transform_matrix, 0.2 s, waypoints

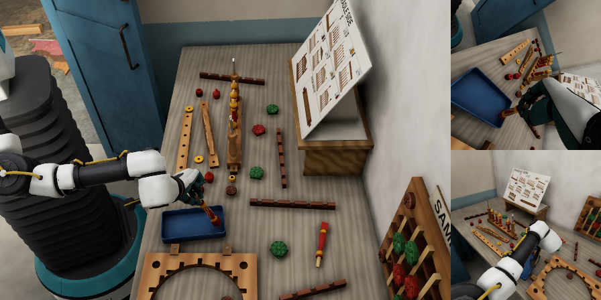R 453 -524 148, 41 -12 -90, 30 95 0, 2, tips 15 37 124, 24 53 125, 6 54 125, -10 41 60, -22 41 55. Base. Camera 354 -1170 1024, 20 65 -73, 93 -35 -6
matrix: -0.861 0.297 0.412 0.453 0.269 0.955 -0.125 -0.524 -0.431 0.004 -0.902 0.148; gripper: 0.002; thumb: 0.015 0.037 0.124; index: 0.024 0.053 0.125; middle: 0.006 0.054 0.125; ring: -0.010 0.041 0.060; little: -0.022 0.041 0.055
base: 0.000 0.000 0.000

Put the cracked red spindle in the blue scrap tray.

matrix: -0.855 0.321 0.407 0.448 0.292 0.947 -0.133 -0.523 -0.429 0.005 -0.903 0.128; gripper: 0.000; thumb: 0.015 0.041 0.123; index: 0.024 0.051 0.124; middle: 0.006 0.052 0.124; ring: -0.010 0.041 0.061; little: -0.021 0.041 0.055
base: -0.001 -0.001 -0.001
